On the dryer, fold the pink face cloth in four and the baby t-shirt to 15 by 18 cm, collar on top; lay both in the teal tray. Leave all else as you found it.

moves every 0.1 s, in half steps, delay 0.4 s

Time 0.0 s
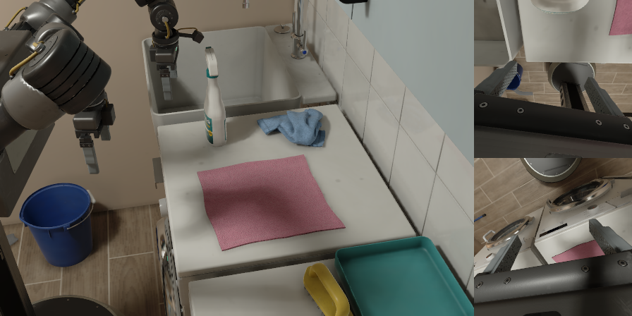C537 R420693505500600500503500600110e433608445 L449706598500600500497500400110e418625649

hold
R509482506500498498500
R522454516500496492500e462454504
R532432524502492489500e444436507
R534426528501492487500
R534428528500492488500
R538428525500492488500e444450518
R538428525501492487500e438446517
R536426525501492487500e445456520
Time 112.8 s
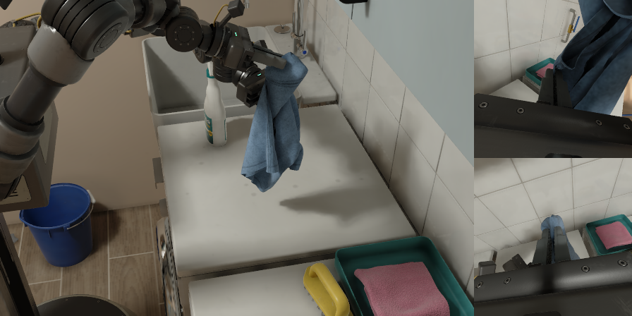C537 R520645517591541510511500401007e440592457 L527677522568518429428500431002e445663624

hold
hold
hold
hold
hold
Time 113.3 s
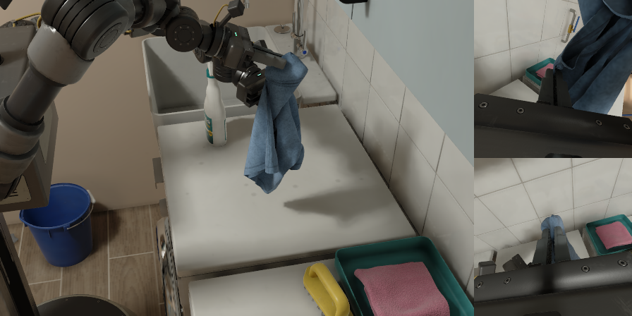C537 R520645517591541510511500401007e440592457 L527677522568518429428500431002e445663624

hold
hold
hold
hold
hold
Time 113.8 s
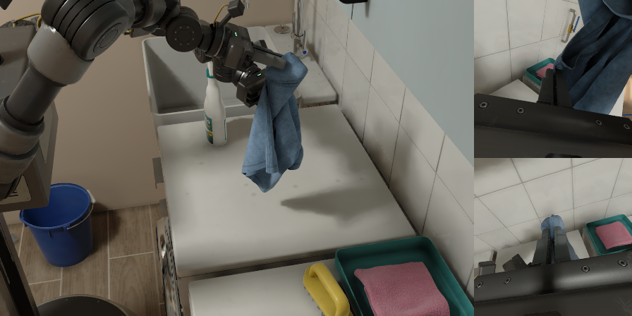C537 R520645517591541510511500401007e440592457 L527677522568518429428500431002e445663624

hold
hold
hold
hold
hold
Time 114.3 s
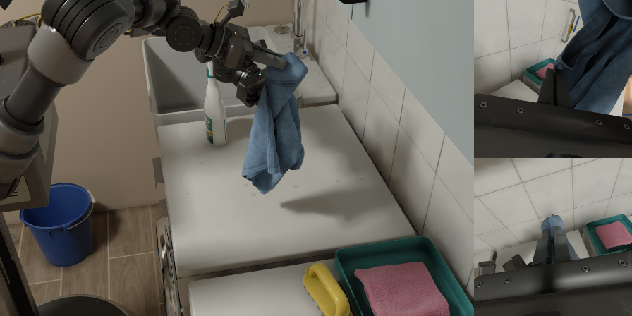C537 R520645517591541510511500401007e440592457 L527677522568518429428500431002e445663624

hold
hold
hold
hold
hold
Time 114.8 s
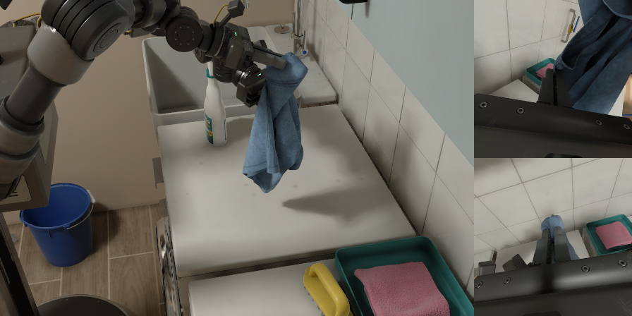C537 R520645517591541510511500401007e440592457 L527677522568518429428500431002e445663624

hold
R502500502500498500500 L503498505
R505502503 L504498511502500502500
R507502503500498502500 L504498518503500504500
R507504505498496502500 L504498520503500504500
R509504504498496502500 L504498522505500503500
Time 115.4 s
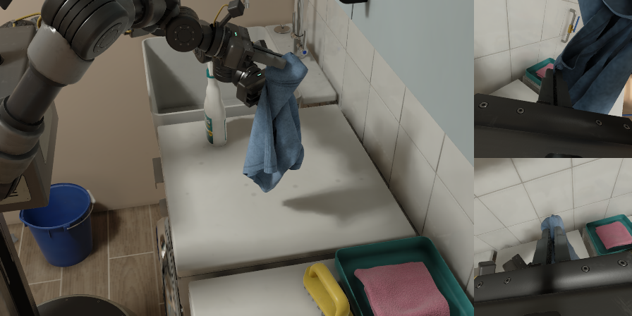C537 R520645517591541510511500401007e440592457 L527677522568518429428500431002e445663624

R509504504498496502500 L504496522505500503500
R511502504501496504500 L503494524505498505500
R511502504 L504494528505498505500e491476514
R511504506498496502500 L504492530505500505500
R509504506498496502500 L503492532505500505500
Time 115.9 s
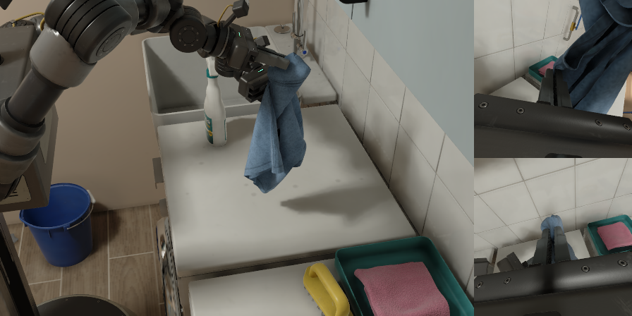C537 R522646518590542512514499401007e441593456 L528677526568521429428500431002e444661627

R511504506499496504500 L503490532505500505500
R511504506499496504500 L503488534505500505500
R514504507499496504500 L501484535505500505500
R512504508501496504500 L499482537507500507500
R512504508501496504500 L499478537507500507500
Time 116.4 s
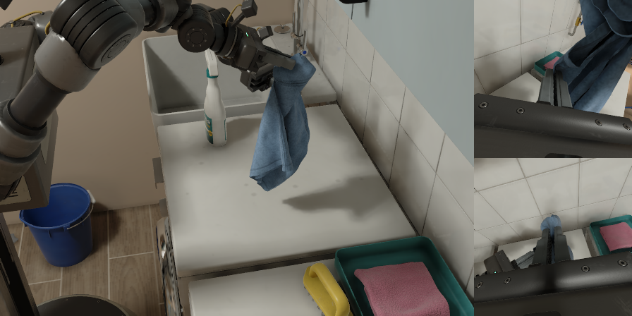C537 R525647520588545515517499401007e443595455 L529675533567527431428500430002e442656630

R511504506498496502500 L501474535505500505500
R513506505498496502500 L500474531505500505500
R514506507499494504500 L500472531507500507500e485462507
R514506507 L500472529507498507500e488460502
R511504506501496504500 L499470527505498505500e490468502
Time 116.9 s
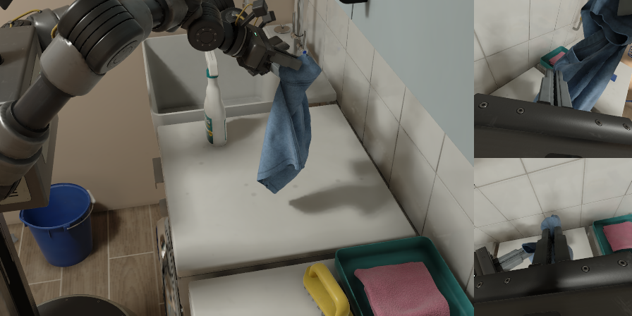C537 R528649521586548518520500402007e446597455 L530671542566534433428500430002e439650634

R511504506499496504500 L499470523505500505500e492472500
R511504506499496504500 L501472522505500505500e491470498
R511504506498496502500 L501472516505500505500
R511504506498496502500 L501474514505500505500
R511504504499496504500 L500476512505500505500
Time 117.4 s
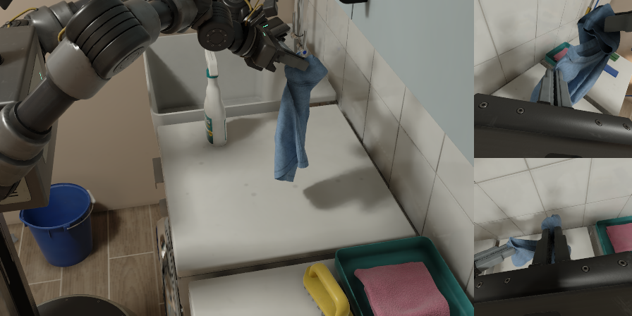C537 R532650523583551521524500403007e448599455 L530664550564540435429500430002e437642635

R511504504501496504500 L502476512505498505500
R511504504500496502500 L502480510505498505500
R511502504498496502500 L504480507505500505500
R509502504 L503484505505500505500
R507504505498498502500 L503486505
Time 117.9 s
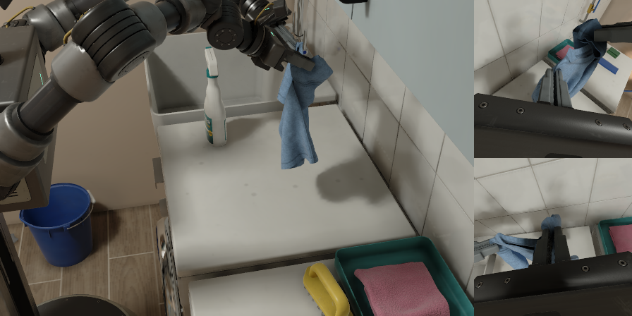C537 R535651525581554523528499404007e450601456 L530657555562546437429500430002e435635634

R507504503500498502500 L503488504502498502500
R507502503500498502500 L503490504502500502500
L500494502502500502500
hold
hold
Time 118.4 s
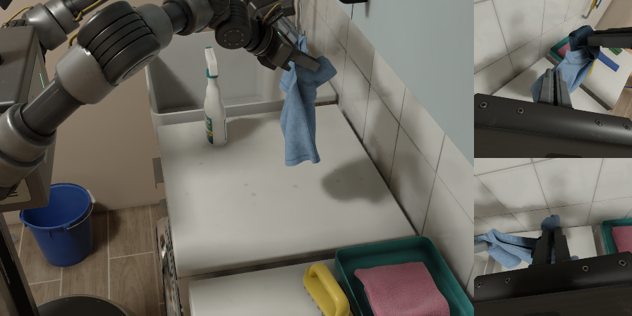C537 R538652526579556525530500405007e451603457 L531653556561551439429500429002e435630630

hold
hold
R500500498
hold
hold
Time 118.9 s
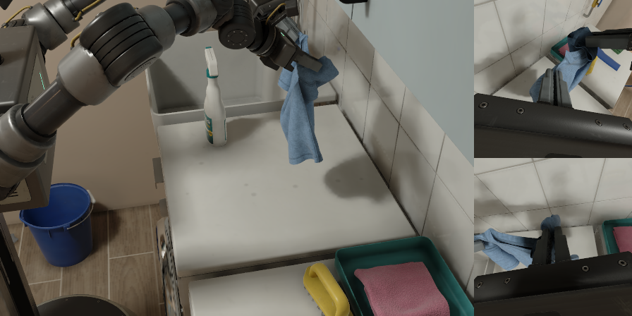C537 R539653526578557526531500405007e452603457 L531652557560553440429500429002e435628628

hold
hold
hold
hold
hold
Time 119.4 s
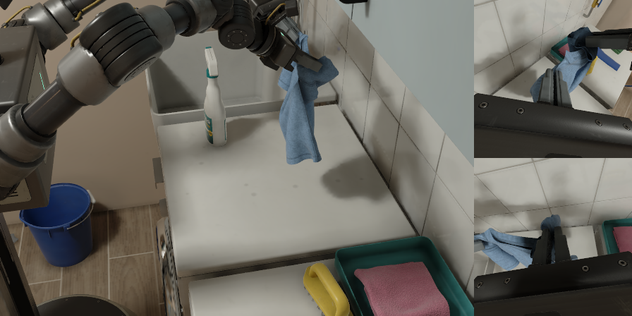C537 R539653526578557526531500405007e452603457 L531652557560553440429500429002e435628628

hold
hold
hold
hold
hold
hold
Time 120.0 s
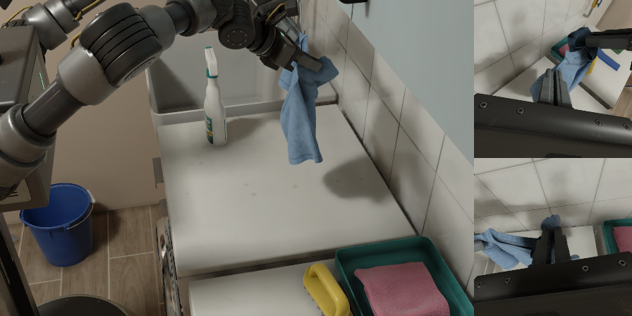C537 R539653526578557526531500405007e452603456 L531652557560553440429500429002e435628628

hold
hold
hold
hold
hold
hold
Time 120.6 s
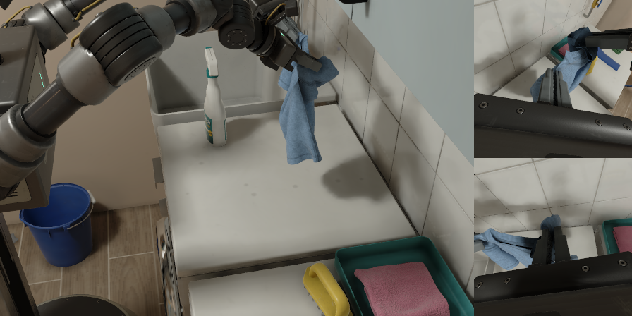C537 R539653526578557526531500405007e452603457 L531652557560553440429500429002e435628628

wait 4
R500502498 L500500500
R504512497498494502500 L505512497503500504500
R507524494498488502500 L509528494507502507500
R512538489498484502500 L512544489510504510500
R512546487499480504500 L512552487513504512500
R506548489497480505500 L507554486513504512500
R498544488497484505500 L500550488510502510500
R490542490498488502500e507516474 L492544489508502509500
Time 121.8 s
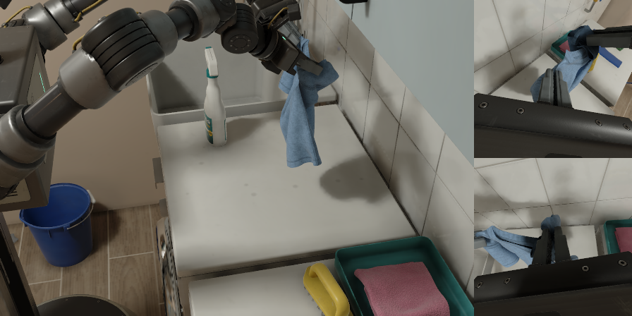C537 R539656526576558530536500407007e453605455 L532655556558556441429500430002e436628626

R483540489498490502500 L484540491507502507500
R479538488497490505500 L480538490507502507500
R477536486497492505500 L475536489507502507500e498500502
R473536487498492502500e506520470 L471536488507504507500e499498504
R467536488498492502500e509528463 L469534488507504507500e497500507
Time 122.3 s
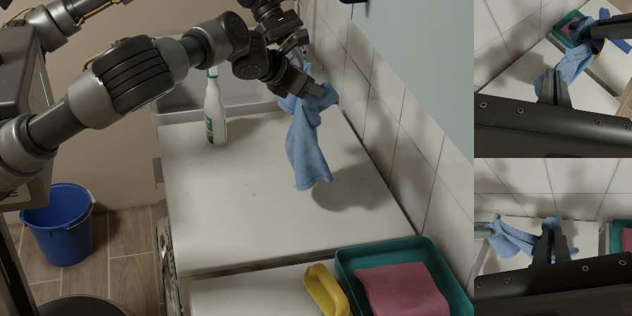C537 R539668523569561539549500413007e457611446 L533668552550567445426500432002e440630618

R463536489497492505500e507524466 L465534489506502507500
R463536489497492505500e503516473 L463534489506502507500
R463536489498492502500 L463534491507502507500
R461538490498492502500 L463536491507502507500
R463540489497492505500 L463538489507502507500
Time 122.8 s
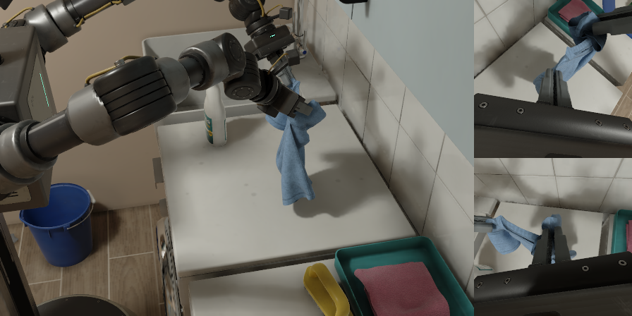C537 R532677520564564542555500417007e458616439 L526678549545573449425500434002e441631618

R465540489497494505500 L463540489505502505500
R465540489496496503500 L463540491505502503500
R463542491496496503500 L464540493503502504500
R461544490497498505500 L463540491503502504500
R461544490497498505500e501506494 L461544490503502504500
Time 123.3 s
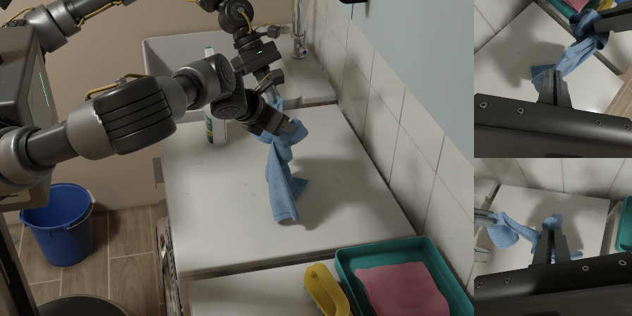C537 R523687517559567545561500421007e459620432 L516688547540578453424500435002e440633620

R461544488497498505500 L459546490505502503500e500512510
R459544490496498503500 L460546492e500512510
R455548491496498503500 L458544492502502502500e500514510
R455548491497498505500 L457546490503502504500
R457548490497498505500e512536491 L455546491503502504500
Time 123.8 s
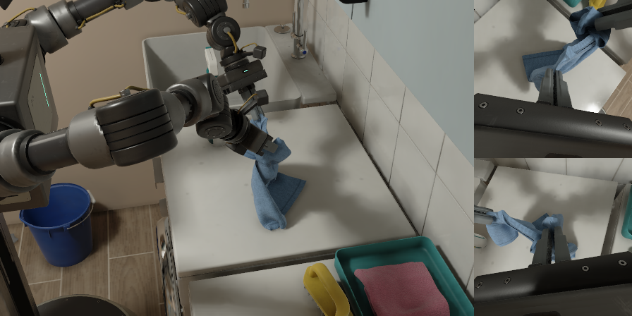C537 R513698514556570545563500422007e459623429 L507699544537581454423500436002e441637623

R457546490497500505500e514540491 L455546491503502504500
R455546491497500505500 L456546493502502502500
R456546493496498503500 L456546493502502502500
R456548493496498503500 L456548495502502502500
R456548493497498505500 L456548495
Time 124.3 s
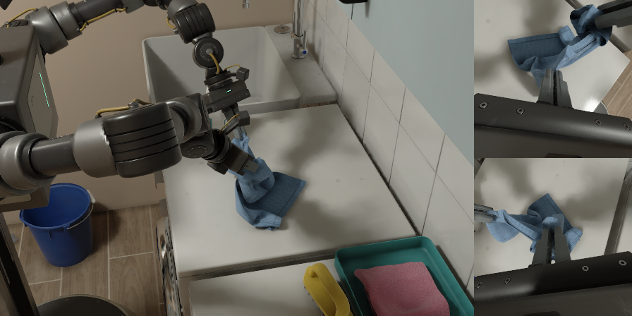C537 R502710512553572544564500423007e461628427 L496711542535583456422500438002e441641625

R454548493497500505500 L456548493
R454550493496500503500 L454548493e504526501
R452550494495500503500 L452548496e503524504
R452548494e517532521 L452548496
R454548493497500505500e517548513 L454546495
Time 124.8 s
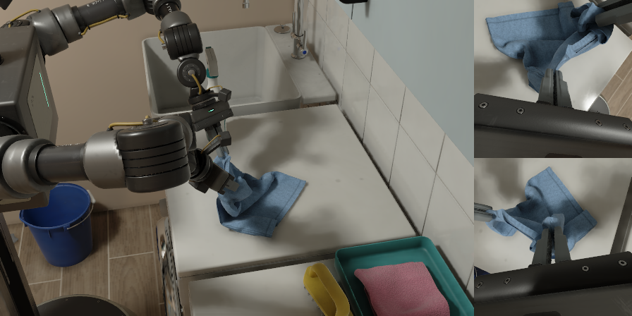C537 R491723510550575542564500423007e464636427 L484723540534584457421500439002e442648627

R456546493497500505500 L456546495
R458542492 L458542494
R458538494 L458538494
R460534496498500502500 L460534496
R464532495 L463530497
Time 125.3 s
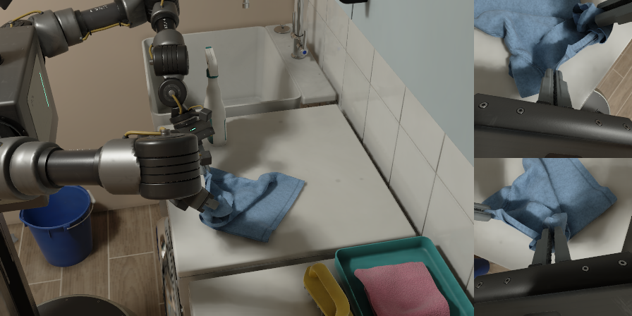C537 R478735509548578540564500423007e469644432 L472736539534584457421500439002e444655627

R471526496 L471524498
R479518496 L481516498
L489508498
R496504499
hold
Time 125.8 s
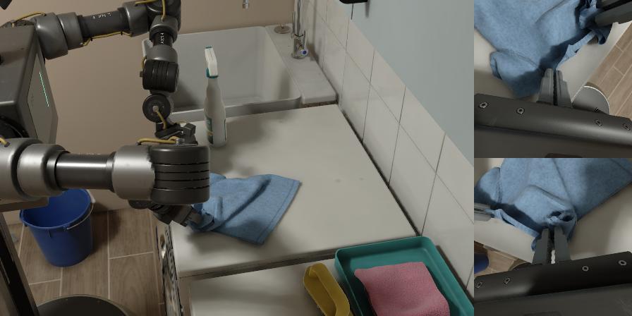C537 R468744508547579539564500423007e472653438 L462745538534584457421500439002e445663626

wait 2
R500498500500500500521
R500496500500500500539
R500492498
R502488498498500500540
R502476500500500500533
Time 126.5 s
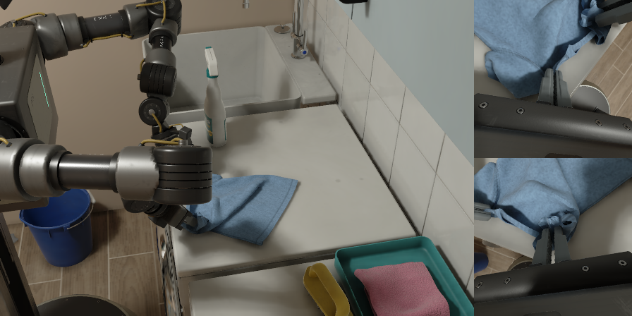C537 R466746507547579539564500423007e473655440 L460746537534584457421500439002e445666626

R502464502500502500529
R508454500496506503500 L498500500
R515448501495510505512
R518444500493512507500e473402528
R518444498493512507511e469408517
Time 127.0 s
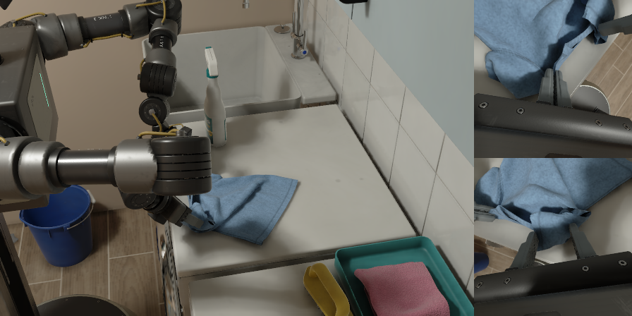C537 R467742507547579539564500423058e472651441 L461746538534584457421500439002e445665626

R518444498493512507500e467418509
R520444500495514507504e467430501
R529446502497512507500e466444493
R536450505497512505505e472454485
R540450504497512505500e474462485
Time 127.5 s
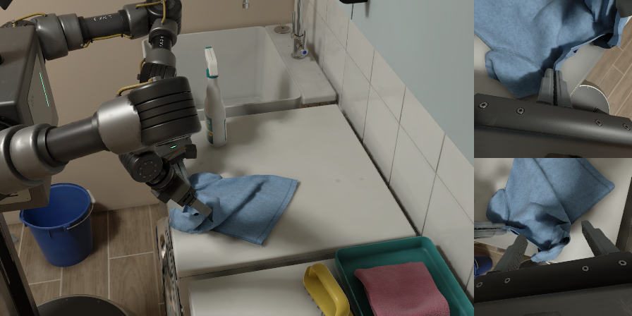C537 R470728507546583532557500418088e467629448 L460746538534584457421500439002e445666626

R542450504499512504504e477466486
R542450506498510502500
R540448506498510502504
R540448506498512502500
R540450504498512502505
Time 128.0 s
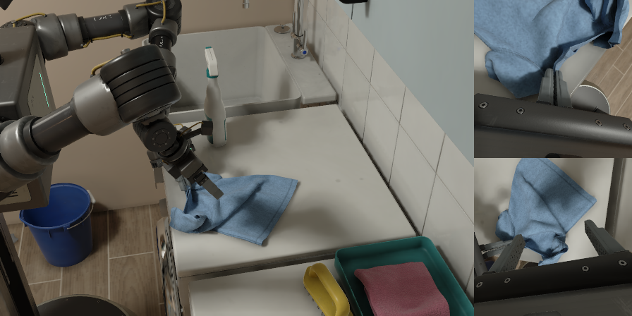C537 R479715507545586524547500412101e459615446 L460746538534584457421500439002e445666626

R542450504498512502500
R538452504499510504500
R523468503498506502500
hold
hold
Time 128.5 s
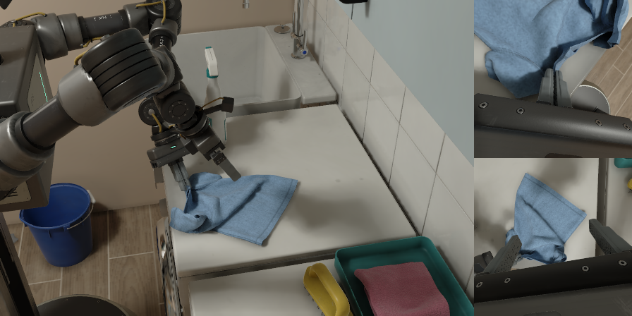C537 R490702509545588518538500407110e454608444 L460746538534584457421500439002e445666626

R500500500
hold
R495502497498494500500
R488506492498484500494
R483510487496476503500e495506468 L500500500
R478514484496470503491e497508464
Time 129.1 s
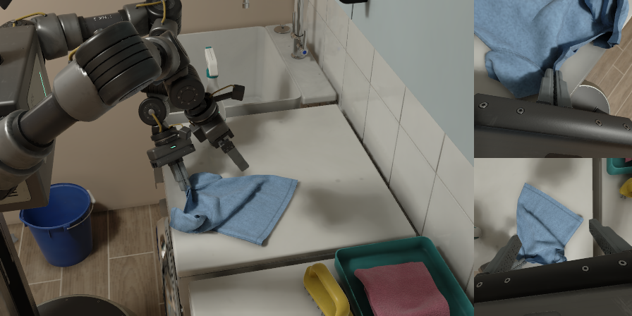C537 R494696509544588516534500406110e452605445 L460746538534584457421500439002e445666626

R477514486496468503500
R477516486496468503496
R479518488495470503500
R479520488495468503496
R480522490496468503500
